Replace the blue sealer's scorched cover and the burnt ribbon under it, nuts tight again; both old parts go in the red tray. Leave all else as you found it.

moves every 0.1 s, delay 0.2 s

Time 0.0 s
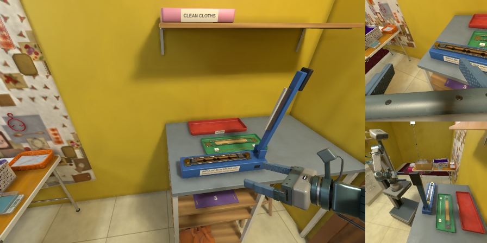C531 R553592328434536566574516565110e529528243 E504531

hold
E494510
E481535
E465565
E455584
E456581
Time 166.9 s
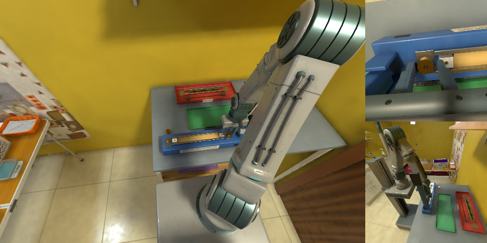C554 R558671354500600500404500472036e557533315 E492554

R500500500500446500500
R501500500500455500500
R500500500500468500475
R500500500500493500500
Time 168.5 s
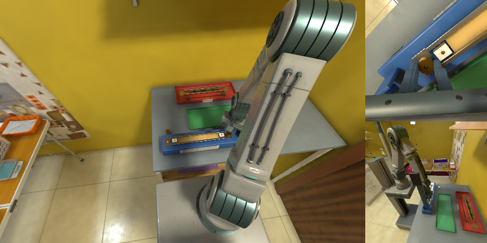C554 R558672354500600500422500563025e549533318 E492554

R499500500500555500500
R499500500500555500500
R499500500500554500500
R499500500500546500500e489501502
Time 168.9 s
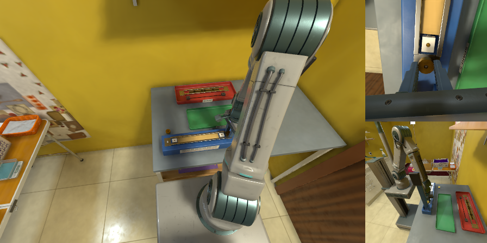C554 R558672354500600500490500599025e542533320 E492554

R499500500500534500500
R499500501500519500500
hold
hold
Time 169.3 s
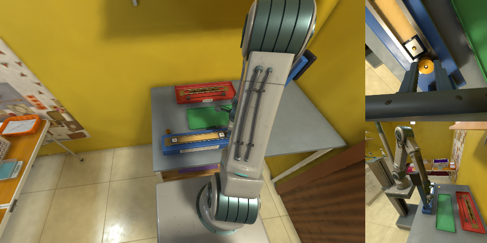C554 R558671354500600500540500592025e538533321 E492554

hold
R499500501500487500511
R499500501501473500500
R499500500501459500500
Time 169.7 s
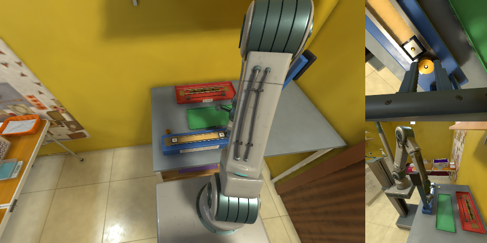C554 R558671354500600500536500593036e539533321 E492554

R500500499500450500500
R500500500500446500500
R500500501500445500500
R500499500500445500500
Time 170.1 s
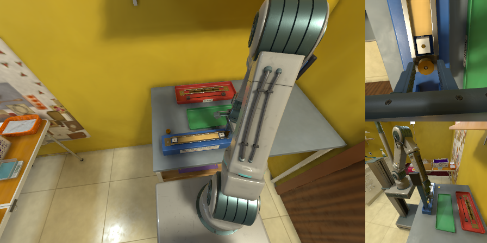C554 R558672354500600500472500596036e544533319 E492554

R500500500500444500500
R500500500500445500500
R501500500500445500500
R501500500500445500500
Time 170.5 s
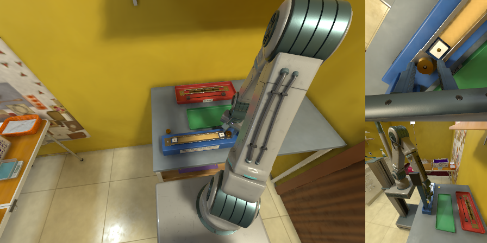C554 R558672354500600500412500548036e550533317 E492554

R500500499500445500500e519502495
R500500500500445500500
R500500500500445499500
R500500500500445499500
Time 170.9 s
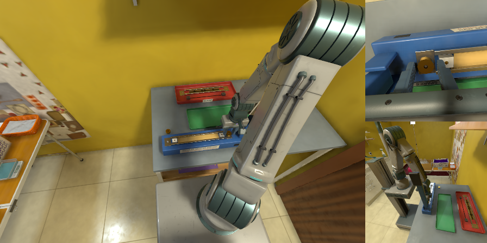C554 R558672354499600500404500472036e558533315 E492554

R499500500499446500500
R500500499499455500500
R501500500500468500475
R500500500500493500500
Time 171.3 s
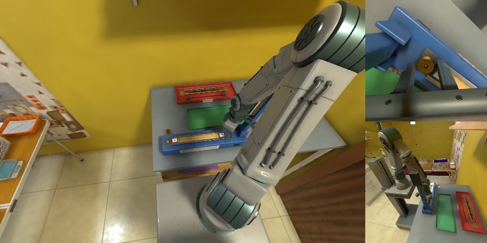C554 R558672354500600500448500415036e564535313 E492554

R500500500500517500500
R500500500500538500500
R500500500500550500500
R500500500500555500500e486497504
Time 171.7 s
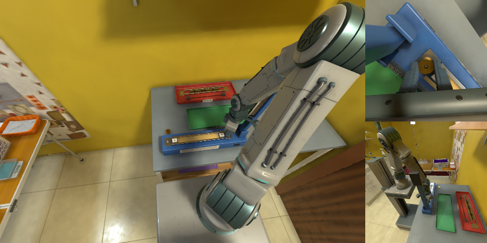C554 R558672354500600500437500423025e562534313 E492554

R500500500501556500500
R500500500501555500500
R500500500500555500500
R499500500500555500500
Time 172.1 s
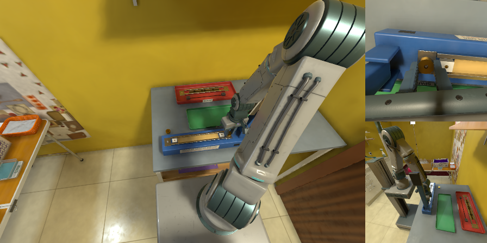C554 R558672354500600500400500500025e556533315 E492554

R499500500500556500500
R499500500500555500500
R499500500500555500500
R499500500500555500500
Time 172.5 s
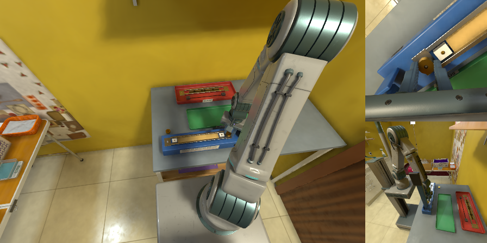C554 R558672354500600500423500563025e549533317 E492554

R499500500500555500500
R499500500500555500500
R499500500500554500500
R499500500500546500500
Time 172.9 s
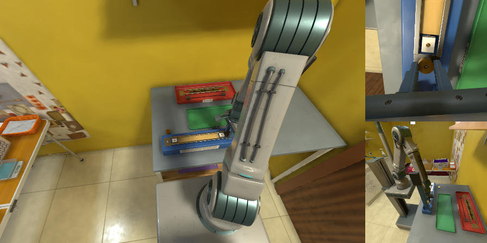C554 R558672354501600500490500599025e542533320 E492554

R499500500500534500500
R499500501500519500500
hold
hold
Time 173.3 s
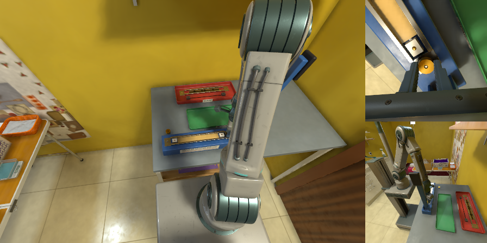C554 R558672354501600500539500592025e537533321 E492554

hold
R499500501501490500511
R499500501501479501500
R499500500500467501500
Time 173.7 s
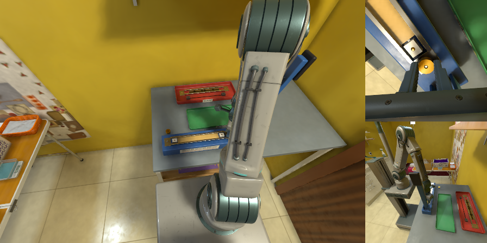C554 R558672354501600500537500593035e538533321 E492554

R500500500500459500500e516499496
R500500500500455500500
R500500500500456500500
R500500500500463500500
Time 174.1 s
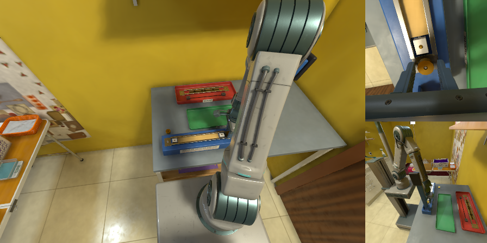C554 R558672354500600500484500599036e544533319 E492554

R500500500500473500475
R500500500500493500500
R500500500500512500500
R500500501500528500500
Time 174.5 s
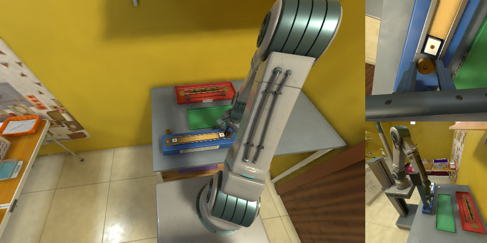C554 R558672354500600500449500586026e546533319 E492554

R499500500500538500500
R499500501500542500500
R500500501500541500500
R500500501500536500500
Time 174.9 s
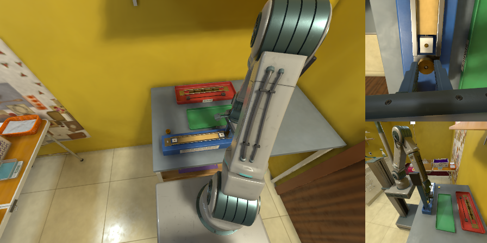C554 R558672354500600500492500600025e542533320 E492554

R500500500501529500500
R500500500501517500500
hold
hold
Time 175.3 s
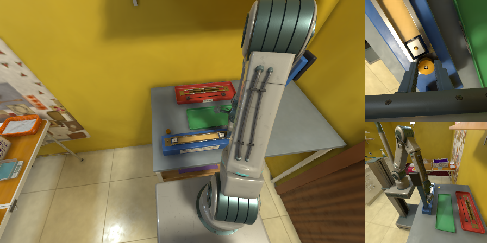C554 R558672354500600500530500595027e539533321 E492554

R500500500500502500510
hold
hold
hold
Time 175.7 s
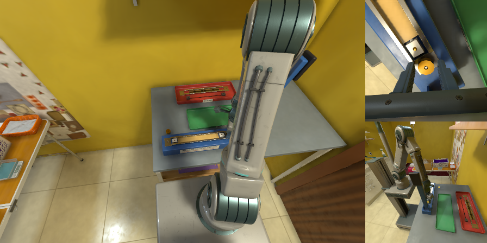C554 R558672354500600500532500595037e539533321 E492554

R500500500500498500500
R500500500500488500500
R500500500500476500500
R500500500500463500500
R500500500500453500500
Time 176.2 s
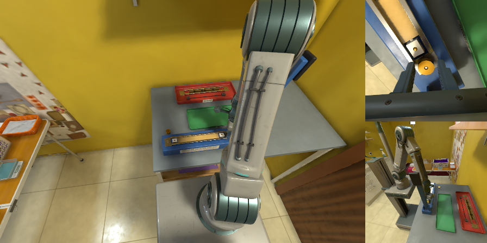C554 R558672354500600500522500598037e540533320 E492554

R500499500500448500500
R501499500500447500500
R500500500500447500500
R500500500500447500500e518501495
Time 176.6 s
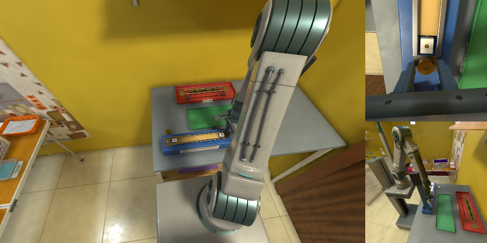C554 R558672354500600500457500590037e546533318 E492554

R500500500500447500500
R501500500500447500500
R500500500500447500500
R500500500500447500500
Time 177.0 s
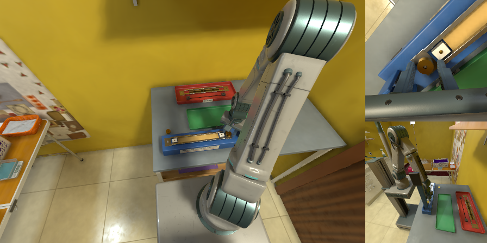C554 R558672354500600500407500537037e553533317 E492554

R500500500500447500500
R500500500500447500500
R500500500500447500500
R500500500500449500500
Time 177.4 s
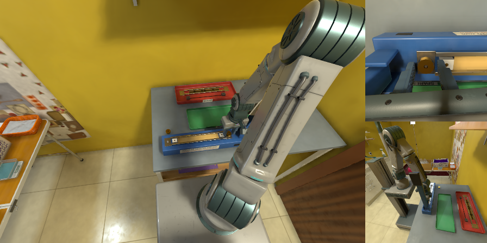C554 R558672354500600500407500463037e559534314 E492554

R500500500500456500500e516504495
R500500500500467500500
R500498500500482500500
R499495500500493500500
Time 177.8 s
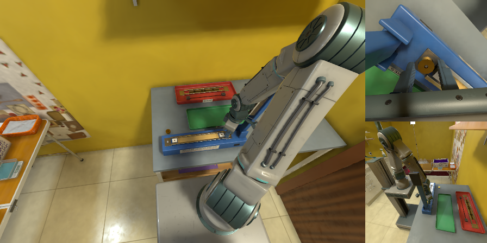C554 R558672354499600500451500413037e566535312 E492554

R497490499
R494488498
R487487498
R482488498
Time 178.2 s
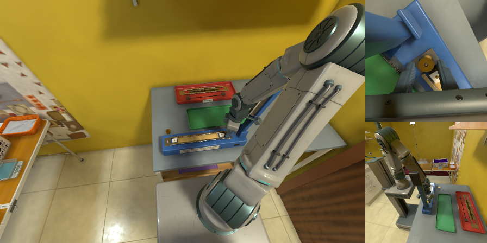C554 R557669354499600500461500408037e565533309 E492554

R486485498
R492482499
R489476502500496499500
R477473505500490500504
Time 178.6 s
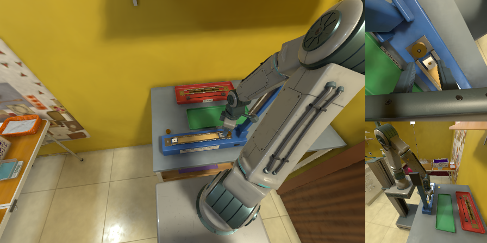C554 R552663353500600500460500408037e561530305 E492554

R463473508500485500500
R455476509499482500503e486495495
R451478510499480500500e488497500
R450480510500479500500e489499503
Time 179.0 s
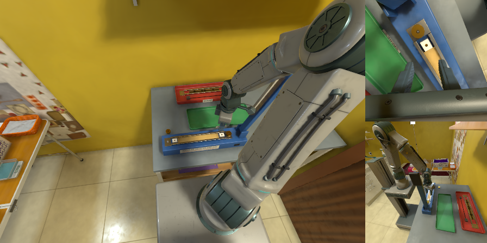C554 R541652356500600500475500403044e554526300 E492554

R452487510500480500500
R453496510500481500500
R455508510500482501500
R457517509500482501503
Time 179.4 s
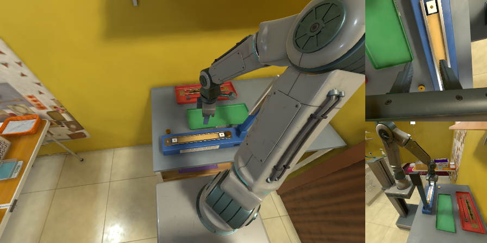C554 R521645360501600500503500400044e550526305 E492554

R459528508500483501500
R460536508500484500500
R460540508500484500500
R460541508500484501500
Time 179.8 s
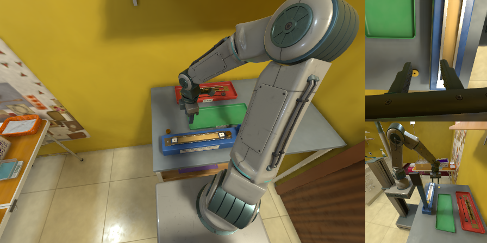C554 R503654364500600499528499404047e546535321 E492554

R461541508501484501500
R462540508501485501500
R468533507501487500500
R477524505500490500500
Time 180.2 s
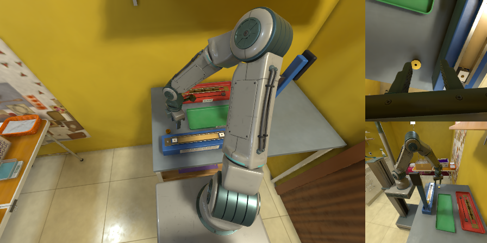C554 R487671367500600500549500413047e536548339 E492554

R489512502
hold
R500499500
hold
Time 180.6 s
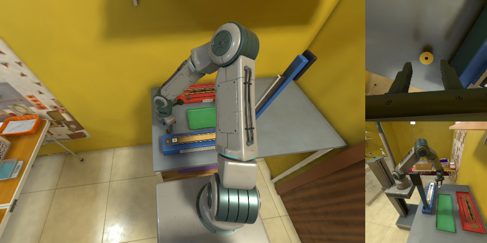C554 R479680369500600499559499419047e531554344 E492554

hold
hold
R501507500
R501514500
R501518500
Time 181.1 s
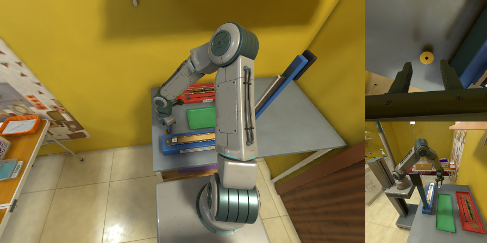C554 R479680369500600500558500419047e531554344 E492554

R501517500
R501513500
R500509500
hold
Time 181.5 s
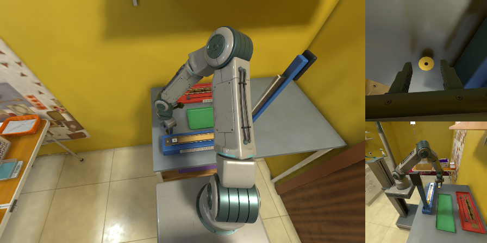C554 R479687369500600500558500419047e529558347 E492554

hold
hold
R500500500500500500491
hold
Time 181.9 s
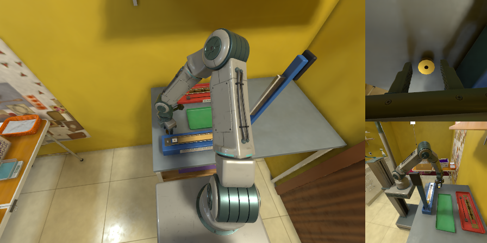C554 R479688369500600500558500419047e528559348 E492554

hold
hold
R500499500500500500473
hold
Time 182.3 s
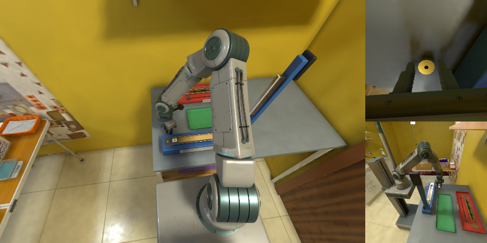C554 R479688369500600500558500419038e528559348 E492554

R500500500
hold
R500498500
R500495500
R500490500
R501485499
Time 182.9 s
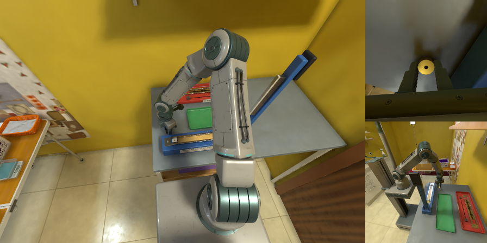C554 R479688369500600500558500419026e528558347 E492554

R501483499e509491494
R500486500e508494496
R500492500
hold
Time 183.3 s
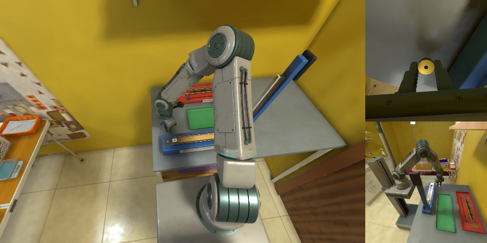C554 R479682369500600500558500419026e531555345 E492554

hold
hold
R500494496
R499485491
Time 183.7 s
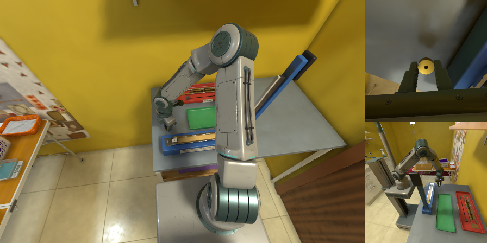C554 R479681369500600500558500419026e531555345 E492554

R499474484
R499468478
R499471470
R498480465
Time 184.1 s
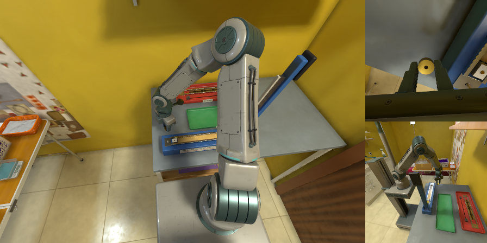C554 R479672363500600500558500419026e533547338 E492554

R497491461
R497498460
R498500468
R498500479
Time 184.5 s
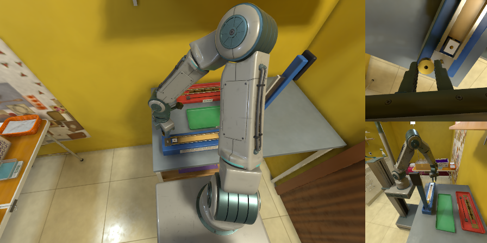C554 R478666348500600500558500419026e530539329 E492554

R499500490
hold
hold
hold
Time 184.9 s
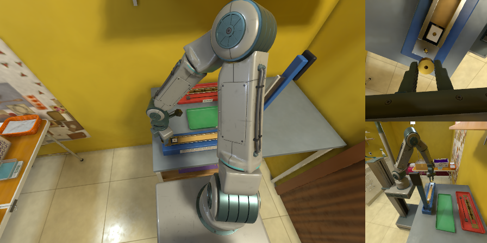C554 R477666342500600499558500419026e528537327 E492554

R504501503
R508501505
R509503505
R508505504
R505508503
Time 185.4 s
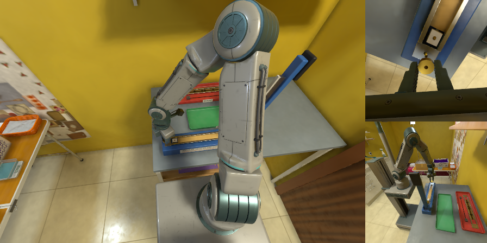C554 R479667343500600499558500419026e530537327 E492554

R502509502
R501509501
R501511501500502500500
R500507500500512500500
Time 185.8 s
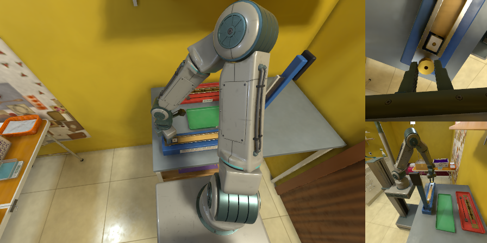C554 R480670344500600500558500419025e529539329 E492554

R499504500501525500500
R500504500500541500500e486496493
R500503500500552500500e484495491
R500503499500558500500
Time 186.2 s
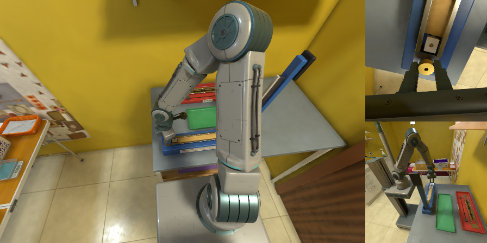C554 R480671344500600500530500405025e526538327 E492554

R499503499500559499500
R499503499500559500500
R499502500500559500500
R499502500500559500500
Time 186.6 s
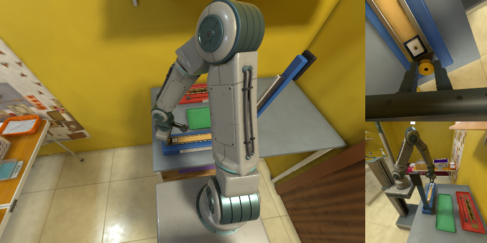C554 R481671344499600500452500413025e518535322 E492554

R499501500500558500500
R499501500500558500500
R499500500500559500500
R499500500500559501500
